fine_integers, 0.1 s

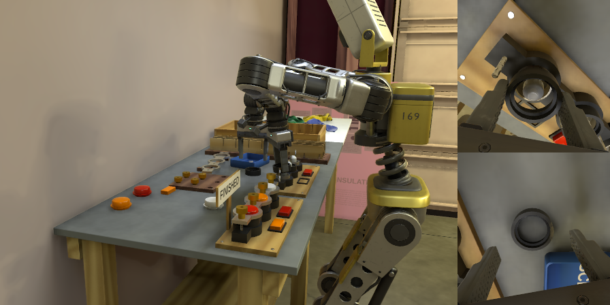R 431 -92 67, 0 0 -100, 100 -2 0, 80. L 302 36 74, -12 -7 -99, 49 -87 0, 57. Base. Camera 65 1339 417, 30 -93 -22, -95 -31 0
43139,-9185,6706,22391,21996,16,8044,30174,3636,7429,29999,7796,-2096,5736,0,0,0

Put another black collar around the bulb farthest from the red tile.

43137,-9185,6718,22389,21996,16,8044,30212,3718,6896,30001,7794,-2099,5431,-4,-2,-2
